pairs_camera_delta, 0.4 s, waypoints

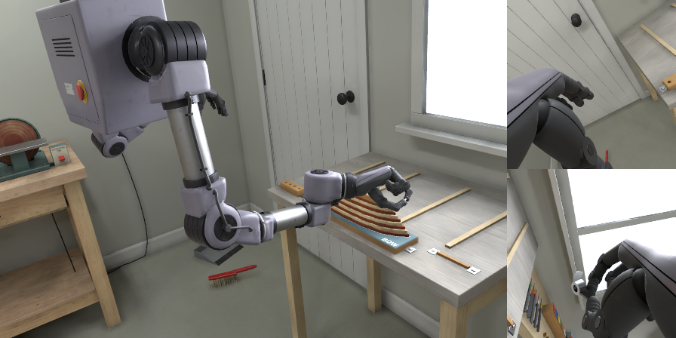R 378 80 1032, 77 58 -26, 63 -74 24, 0, tips 14 37 107, 21 54 109, 5 45 63, -12 42 56, -28 40 51. L -155 -190 1560, 13 92 37, -77 33 -55, 96, tips 15 12 123, 26 -105 124, 5 -106 125, -16 -106 122, -39 -100 104. Base. Camera 661, -13 -92 -36

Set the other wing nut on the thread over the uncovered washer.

R: position x=-5 y=-11 z=+1 rotation rx=-1.3 ry=+5.7 rz=-2.8 thumb thumb_x=+2 thumb_y=+8 thumb_z=-4 index index_x=-1 index_y=-8 index_z=-5 middle middle_x=+0 middle_y=-1 middle_z=+0 ring ring_x=+0 ring_y=+0 ring_z=+0 little little_x=+0 little_y=+0 little_z=+0 | L: position x=+0 y=+0 z=+0 rotation rx=-0.1 ry=+0.0 rz=+0.0 thumb thumb_x=+0 thumb_y=+0 thumb_z=+0 little little_x=+0 little_y=-1 little_z=-1 | base forward=+0 left=+0 turn_left=+0.0
